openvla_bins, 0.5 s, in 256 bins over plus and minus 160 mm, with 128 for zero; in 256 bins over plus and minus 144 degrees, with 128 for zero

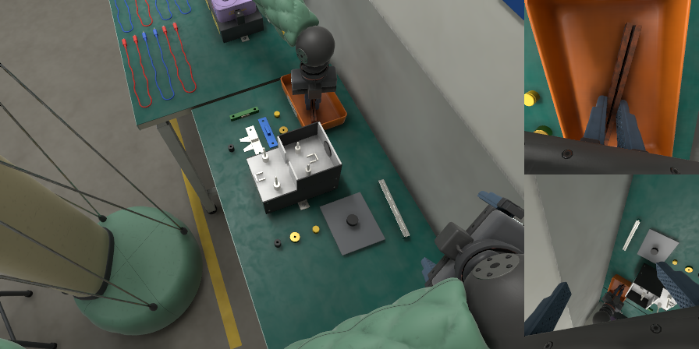R 270 82 502, 26 -14 96, -52 81 26, 110. L 140 -194 1011, 9 46 88, 100 -6 -8, 13. Base. Camera 836, -10 -46 -88

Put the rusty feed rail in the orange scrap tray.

128 128 128 128 128 128 255 128 128 128 128 128 128 76 128 128 128
